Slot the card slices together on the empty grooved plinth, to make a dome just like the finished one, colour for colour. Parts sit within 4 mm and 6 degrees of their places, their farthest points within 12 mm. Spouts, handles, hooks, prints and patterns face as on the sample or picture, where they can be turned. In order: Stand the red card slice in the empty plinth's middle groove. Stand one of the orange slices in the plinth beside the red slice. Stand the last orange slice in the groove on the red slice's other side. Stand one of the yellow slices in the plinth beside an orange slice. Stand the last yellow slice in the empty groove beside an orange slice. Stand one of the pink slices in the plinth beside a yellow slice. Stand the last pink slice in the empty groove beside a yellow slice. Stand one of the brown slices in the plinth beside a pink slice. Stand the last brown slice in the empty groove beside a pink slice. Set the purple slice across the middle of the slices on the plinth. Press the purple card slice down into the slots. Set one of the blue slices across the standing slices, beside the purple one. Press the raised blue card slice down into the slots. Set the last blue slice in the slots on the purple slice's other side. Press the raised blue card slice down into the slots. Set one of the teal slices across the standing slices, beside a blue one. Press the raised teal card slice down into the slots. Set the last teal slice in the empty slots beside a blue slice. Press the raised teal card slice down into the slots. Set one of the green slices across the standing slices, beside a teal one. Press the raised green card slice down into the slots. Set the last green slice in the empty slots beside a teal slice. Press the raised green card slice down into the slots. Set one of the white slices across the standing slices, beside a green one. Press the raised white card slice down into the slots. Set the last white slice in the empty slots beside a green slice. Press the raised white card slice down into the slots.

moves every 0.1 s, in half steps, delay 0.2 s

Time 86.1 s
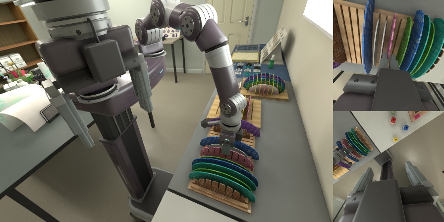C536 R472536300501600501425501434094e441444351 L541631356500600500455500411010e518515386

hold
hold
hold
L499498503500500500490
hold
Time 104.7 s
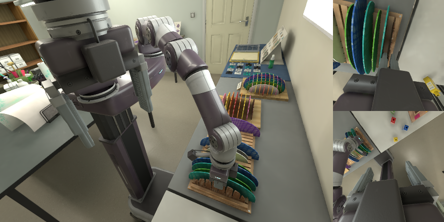C536 R472536300501600501425501434094e441445352 L524633323500600500455501411010e503534375

hold
hold
L499498503
L499488503
L499470503
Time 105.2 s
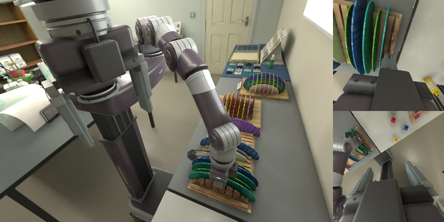C536 R472536300501600501425501434094e441445352 L524633323500600500455501411002e503534374

L499442503
L499412503
L499392506
L499388513501498502500
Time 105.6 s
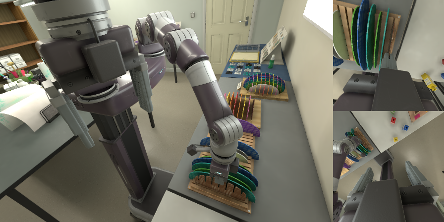C536 R472536300501600501425501434094e441445352 L524625323501600500455500411002e503527374

L507402536501490502500
L518430570500478500500
Re502502499 L527462598502468499500e521414539
L530484612503464501500
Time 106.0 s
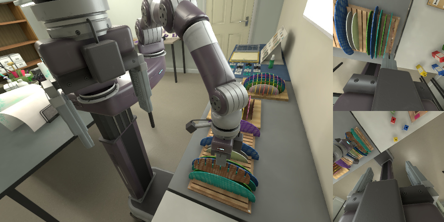C536 R472536300501600501425501434094e441445352 L525604328500600499459500409002e503506377

L532494616503464501500
L531498614502464499500
L530498612502464499500
L531498614502462499500
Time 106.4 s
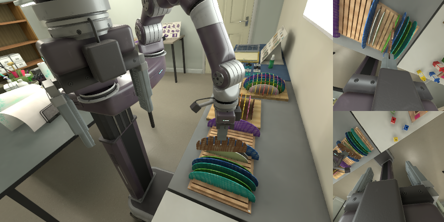C536 R472536300501600501425501434094e441445352 L532601350501600500483500401002e508490386

L531498614502462499500
L531500614502462499500
L531500614502462499500
L529500615503464501500
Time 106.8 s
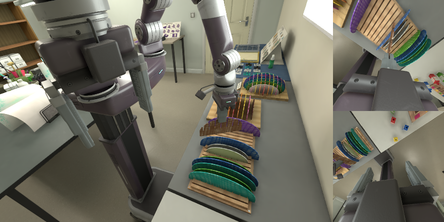C536 R472536300501600501425501434094e441445351 L538601373501600500510500400002e515483397

L531498614502464499500
L532498616502462499500
L530498617502462499500
L531500614502464499500
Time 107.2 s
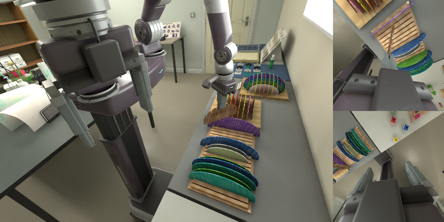C536 R472536300501600501425501434094e441445351 L544601393501600501532500405002e522480409

L531500614502464499500
L531498614502462499500
L530498612502462499500
L530500612502464499500
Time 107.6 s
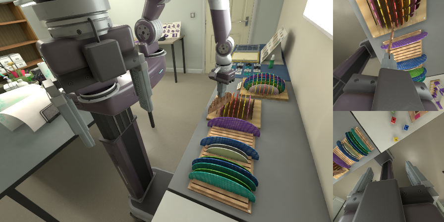C536 R472536300501600501425501434094e441445351 L552601419501600501559500419002e529478424

L531506614502464499500
L532516611503464498500
L529532604504466499500
L525554594503468501500
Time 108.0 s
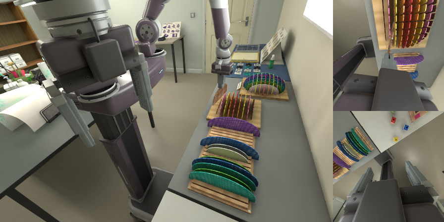C536 R472536300501600501425501434094e441445351 L558602442501600501578500437002e533479441

L519576571502476499500
L511596541
L502592518502494499500
L499570506
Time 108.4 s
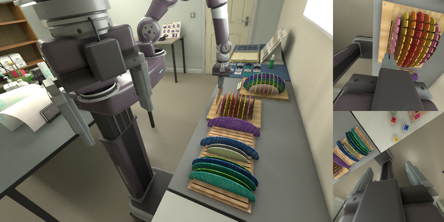C536 R472536300501600501425501434094e441445351 L563615459500600502588501453002e540490454

L498542501501500497500
hold
hold
hold
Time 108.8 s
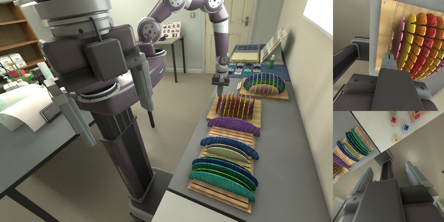C536 R472536300501600500425501434094e441445351 L564628460501600503589500455002e544504456

hold
hold
hold
L499500498
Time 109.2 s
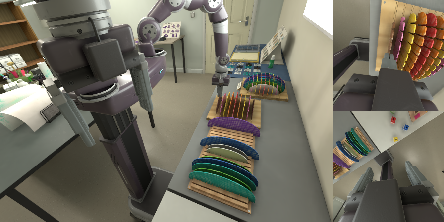C536 R472536300501600500425501434094e441445351 L564628460501600503589500454002e544504456

hold
L497498499
hold
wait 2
L497498499502500499500
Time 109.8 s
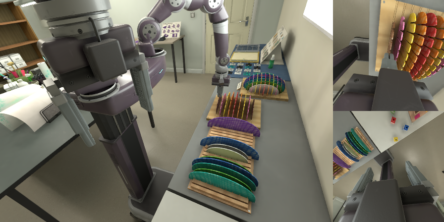C536 R472536300501600500425501434094e441445351 L564628460501600503589500454002e544504456

L497498499503500498500
L497496499504500499500
hold
hold
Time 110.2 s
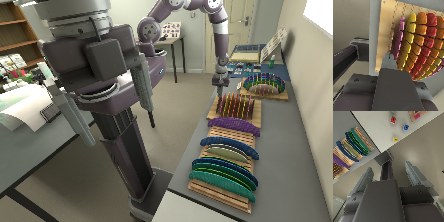C536 R472536300501600500425501434094e441445351 L564628460502600504589500454002e543504455

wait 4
L496498501
hold
hold
hold
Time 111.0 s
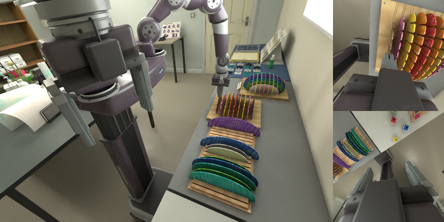C536 R472536300501600500425501434094e441445351 L563628460502600505589501455002e543504454

L498498501499500498500
L498498501497500499500
hold
L498498501497500499500
hold
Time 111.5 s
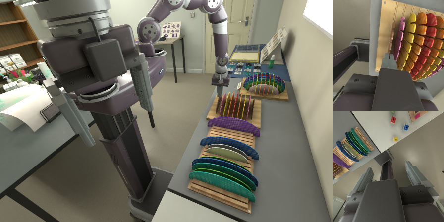C536 R472536300501600500425501434094e441445351 L563628460502600504589500455002e543504455

hold
hold
L499506498
L499514498
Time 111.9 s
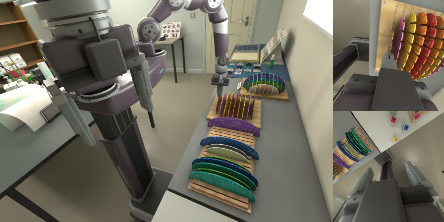C536 R472536300501600500425501434094e441445351 L563628460502600503589500455002e544504456

L498514497
L496510498
L496508498
L497508499
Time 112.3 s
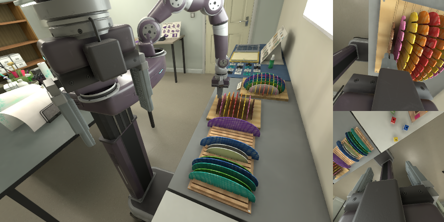C536 R472536300501600500425501434094e441445351 L563631460502600503589500455002e544506455

L498510501
L498510504
L498510504
L499510503
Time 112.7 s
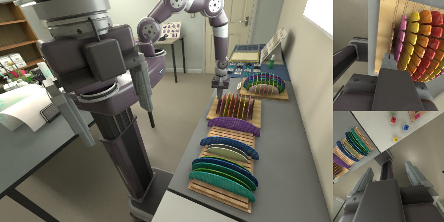C536 R472536300501600500425501434094e441445351 L563633460502600503589500455002e544508455

hold
L498508501
hold
hold
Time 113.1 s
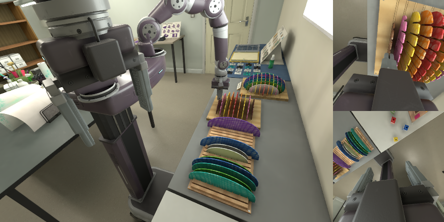C536 R472536300501600500425501434094e441445351 L564634460502600502589499455002e545509456

L497506499500500500510
L497506499500500500508
hold
hold
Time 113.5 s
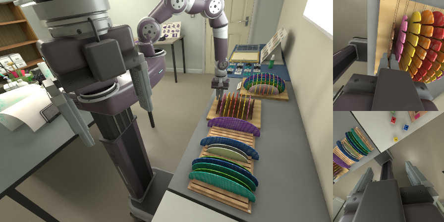C536 R472536300501600500425501434094e441445351 L563634460502600502589499455012e545509456

L498486501
L498470501
L497446499
L499418496500504500500
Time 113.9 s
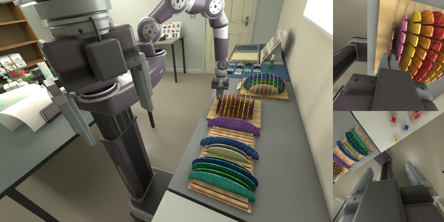C536 R472536300501600500425501434094e441445351 L564633460502600502589499455010e545509456

L500410478501518502500
L499420452501538502500
L498446432499552503500
L499474423499560503500
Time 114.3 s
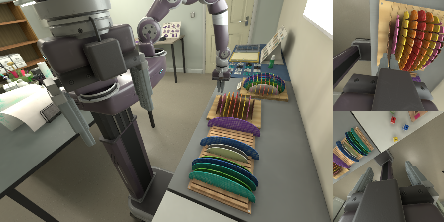C536 R472536300501600500425501434094e441445351 L564619458502600503587499450010e542496454

L500490421499564503500
L499498419499564503500
L499500419498564501500
L500500421498562501500
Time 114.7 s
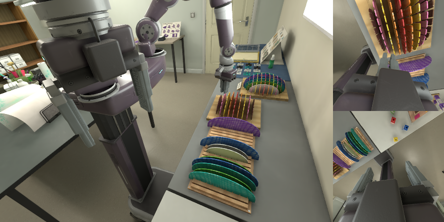C536 R472536300501600500425501434094e441445351 L564612441502600502554501416010e540489443

L497498420498564501500
L497498420498564501500
L500500421498564501500
L500500421498562501500
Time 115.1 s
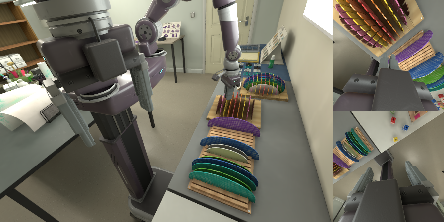C536 R472536300501600500425501434094e441445352 L564612425502600501512501401010e539490431

L499506426499560503500
L500518432498554501500
L500534450498540501500
L499546474498520501500
